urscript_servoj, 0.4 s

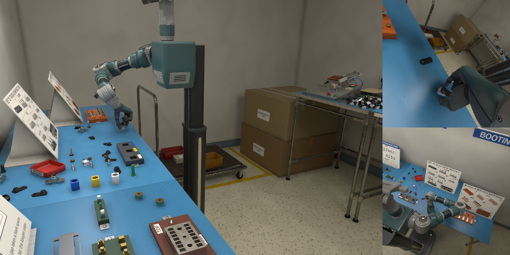R joints 68 39 -99 122 -88 102 56, 271 -120 927, 1 0 -100, -85 -52 0, 17, tips 15 24 124, 15 69 126, 6 43 74, -10 40 66, -22 39 60. Torso joints 795. Base. Camera 543 1381 1389, -39 -87 -30, -91 41 1
servoj([1.1804, 0.6762, -1.7358, 2.1282, -1.5285, 1.7723, 0.9798])
rq_move(211)
set_thumb([0.015, 0.024, 0.124])
set_index([0.015, 0.069, 0.126])
set_middle([0.006, 0.043, 0.074])
set_ring([-0.010, 0.040, 0.066])
set_little([-0.022, 0.039, 0.060])
set_torso([0.795])
set_base([0.000, 0.000, 0.0000])

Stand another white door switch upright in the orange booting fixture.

servoj([1.1811, 0.6758, -1.7334, 2.1279, -1.5262, 1.7736, 0.9800])
rq_move(230)
set_thumb([0.015, 0.029, 0.124])
set_index([0.015, 0.063, 0.126])
set_ring([-0.010, 0.041, 0.065])
set_little([-0.021, 0.039, 0.060])
set_base([0.000, 0.000, 0.0001])
